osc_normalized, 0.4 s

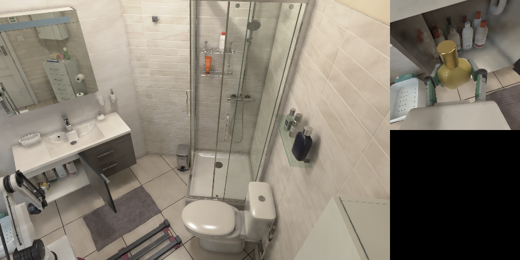R 745 -173 618, 86 -21 -46, -24 -97 0, 63. Base. Camera -1127 -357 2299, 60 -51 -62, -64 -77 1

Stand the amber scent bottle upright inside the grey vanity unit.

[0.330, -0.073, -0.466, 0.000, 0.000, 0.000, 0.15, 0.000, 0.000, 0.000]
